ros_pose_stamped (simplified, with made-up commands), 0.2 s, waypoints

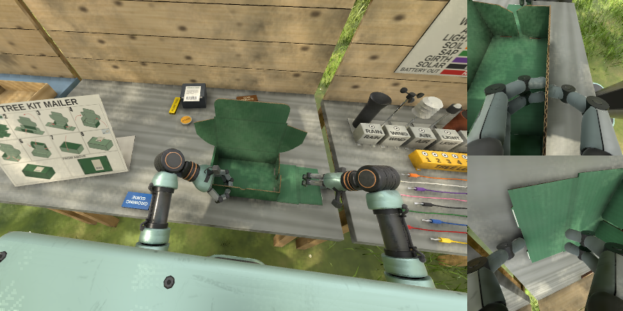R 451 -258 23, 31 32 -89, 1 94 34, 60, tips 0 -39 137, 12 38 138, -12 38 138. L 379 50 53, 1 -75 -66, -100 -1 -1, 0, tips 0 9 128, 12 -6 130, -12 -6 129. Base. Head 7 56. Camera 119 7 661, 55 7 -83, 12 -99 0
right_pose: {position: {x: 0.4509, y: -0.2576, z: 0.0233}, orientation: {x: 0.030, y: 0.972, z: 0.171, w: 0.155}}
right_gripper: {position: 0.0595}
right_thumb: {thumb_x: 0.0000, thumb_y: -0.0391, thumb_z: 0.1374}
right_index: {index_x: 0.0115, index_y: 0.0376, index_z: 0.1385}
right_middle: {middle_x: -0.0115, middle_y: 0.0376, middle_z: 0.1385}
left_pose: {position: {x: 0.3789, y: 0.0500, z: 0.0534}, orientation: {x: 0.646, y: -0.644, z: 0.294, w: 0.287}}
left_gripper: {position: 0.0000}
left_thumb: {thumb_x: 0.0000, thumb_y: 0.0095, thumb_z: 0.1281}
left_index: {index_x: 0.0115, index_y: -0.0055, index_z: 0.1298}
left_middle: {middle_x: -0.0115, middle_y: -0.0057, middle_z: 0.1288}
base: {forward: 0.0000, left: 0.0000, turn_left: 0.000}
head: {pan: 0.120, tilt: 0.980}

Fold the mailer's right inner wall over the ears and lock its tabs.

right_pose: {position: {x: 0.4521, y: -0.2490, z: 0.0235}, orientation: {x: 0.031, y: 0.972, z: 0.171, w: 0.155}}
right_gripper: {position: 0.0608}
right_thumb: {thumb_x: 0.0000, thumb_y: -0.0400, thumb_z: 0.1381}
right_index: {index_x: 0.0115, index_y: 0.0379, index_z: 0.1385}
right_middle: {middle_x: -0.0115, middle_y: 0.0379, middle_z: 0.1385}
left_pose: {position: {x: 0.3786, y: 0.0507, z: 0.0446}, orientation: {x: 0.647, y: -0.643, z: 0.290, w: 0.288}}
left_thumb: {thumb_x: 0.0000, thumb_y: -0.0035, thumb_z: 0.1200}
left_index: {index_x: 0.0115, index_y: 0.0063, index_z: 0.1236}
left_middle: {middle_x: -0.0115, middle_y: 0.0033, middle_z: 0.1239}
head: {pan: 0.118, tilt: 0.980}
